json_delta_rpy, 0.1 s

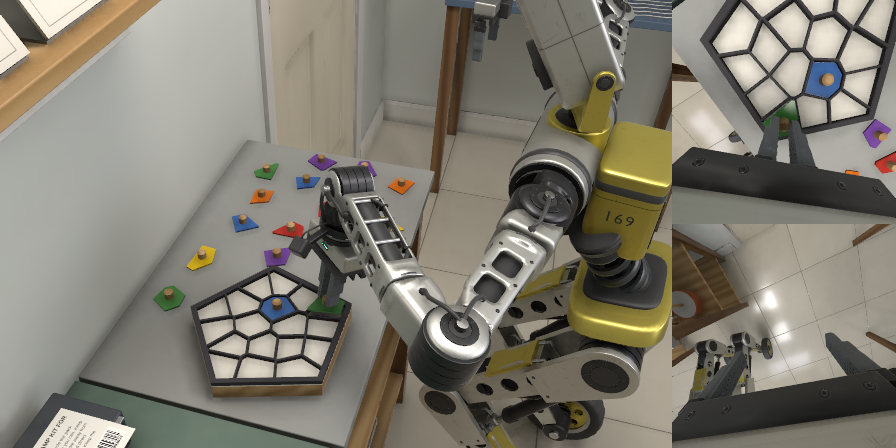R 320 -440 152, 0 0 -100, 0 -100 0, 110. L 324 369 67, 10 14 -98, 83 -56 0, 15. Base. Camera -47 1096 901, 34 -69 -64, -90 -44 0

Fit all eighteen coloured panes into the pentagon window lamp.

{"left": {"position": {"x": 0.0, "y": -0.1, "z": -4.2}, "grip": 0.00}}
